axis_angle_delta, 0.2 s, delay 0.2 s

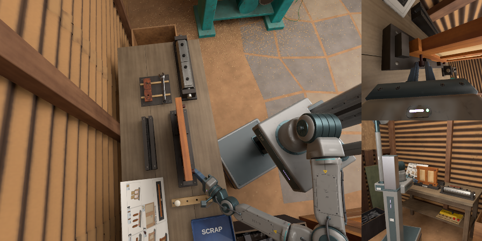R 525 -74 65, 24 -87 -42, -17 -47 87, 16. Base. Camera 602 -89 1072, -14 -26 -96, -88 48 0

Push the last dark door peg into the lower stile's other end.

position: 1.5 -0.5 0.0; rotation: 0.23 -0.12 0.97 0.1; gripper: 1.5
base: 0.0 0.0 0.0
